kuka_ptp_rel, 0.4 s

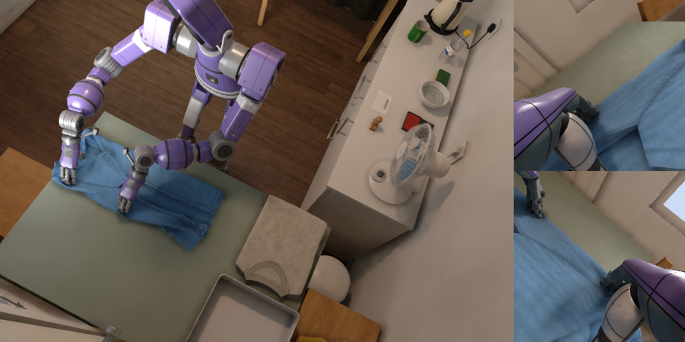R joints 42 40 -18 84 47 -55 -8, 555 -312 815, 3 1 -100, 96 27 3, 96, tips 16 -9 122, 21 106 124, 4 106 125, -12 107 121. L joints 61 -1 -56 72 0 -73 56, 557 -77 815, 3 0 -100, -100 1 -3, 96, tips 15 8 123, 21 -104 125, 4 -103 125, -13 -103 122. Torso joints 463. Base. Camera 957 378 2426, -42 -3 -91, -42 89 16

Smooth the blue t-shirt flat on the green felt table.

R: PTP_REL {A1 0.21, A2 0.90, A3 0.45, A4 2.13, A5 0.13, A6 -1.81, A7 1.24}
R: SET_thumb({thumb_x -0.4, thumb_y 1.2, thumb_z 0.5})
R: SET_index({index_x 0.0, index_y -1.6, index_z 0.3})
R: SET_middle({middle_x 0.0, middle_y -2.1, middle_z 0.0})
R: SET_ring({ring_x 0.0, ring_y -1.5, ring_z -0.2})
L: PTP_REL {A1 0.30, A2 0.34, A3 0.48, A4 2.44, A5 0.42, A6 -2.28, A7 -0.59}
L: GRIP(91.8)
L: SET_thumb({thumb_x 0.0, thumb_y -1.2, thumb_z 0.8})
L: SET_index({index_x 0.0, index_y 1.2, index_z 0.4})
L: SET_middle({middle_x 1.0, middle_y 0.5, middle_z -0.5})
L: SET_ring({ring_x 0.0, ring_y 1.1, ring_z 0.0})
